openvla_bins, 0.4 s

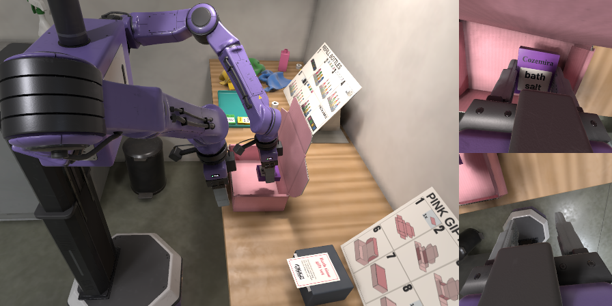R -18 95 762, 15 73 67, 7 67 -74, 60. L 126 62 980, 13 73 67, 8 67 -74, 54. Base. Camera 1632, 7 -75 -66

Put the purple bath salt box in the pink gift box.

128 128 128 128 128 128 163 127 155 152 128 128 128 121 128 128 128
